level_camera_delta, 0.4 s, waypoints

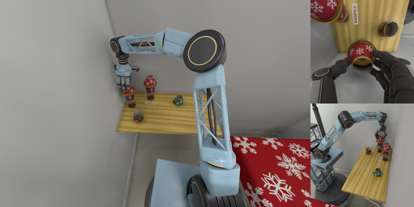R -213 488 630, -7 100 0, -12 -1 -99, 66, tips 0 -45 176, 30 35 178, 0 44 178, -30 34 178. Base. Head 10 48. Camera 724, 0 74 67, 100 0 0

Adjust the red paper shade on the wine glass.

R499495500500490500485t500505500i500500500m500498500r500501500
